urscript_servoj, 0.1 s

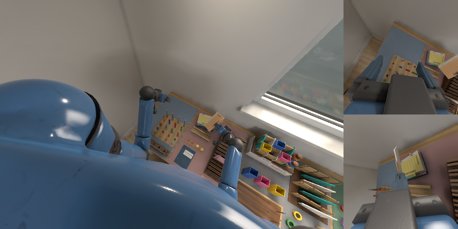R joints 0 -4 96 38 -48 -1, 566 -110 937, 69 46 -55, 5 -79 -61, 2. L joints 15 2 129 9 -97 -3, 510 300 1084, 57 0 -82, 13 -99 9, 94. Torso joints 785. Base. Camera 91 29 1695, 47 22 -86, 43 -90 0
servoj([-0.0057, -0.0656, 1.6774, 0.6699, -0.8357, -0.0247]) # right
rq_move(250) # right
servoj([0.2705, 0.0374, 2.2475, 0.1530, -1.6977, -0.0502]) # left
rq_move(0) # left
set_torso([0.785])
set_base([0.000, 0.000, 0.0000])

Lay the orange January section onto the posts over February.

servoj([-0.1388, -0.0684, 1.4901, 0.7857, -0.3934, 0.2001]) # right
rq_move(255) # right
set_base([0.000, 0.000, 0.0001])
